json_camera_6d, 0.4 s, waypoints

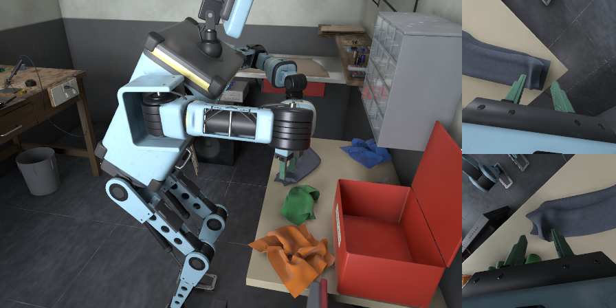R 195 63 1172, 0 87 50, 64 -38 67, 50. L 262 -105 1468, 1 88 48, -30 -46 84, 50. Base. Camera 672, 0 -87 -49
{"right": {"position": [0.195, 0.063, 1.172], "rotation": [-0.769, -0.316, 0.556, 0.640, -0.382, 0.667], "gripper": 0.050}, "left": {"position": [0.262, -0.105, 1.468], "rotation": [-0.955, 0.148, -0.256, -0.296, -0.459, 0.837], "gripper": 0.050}, "base": [0.000, 0.000, 0.000]}

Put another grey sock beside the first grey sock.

{"right": {"position": [0.194, 0.046, 1.161], "rotation": [-0.769, -0.316, 0.555, 0.639, -0.380, 0.669], "gripper": 0.050}, "left": {"position": [0.262, -0.124, 1.459], "rotation": [-0.955, 0.149, -0.257, -0.297, -0.462, 0.835], "gripper": 0.050}, "base": [0.000, 0.000, 0.000]}
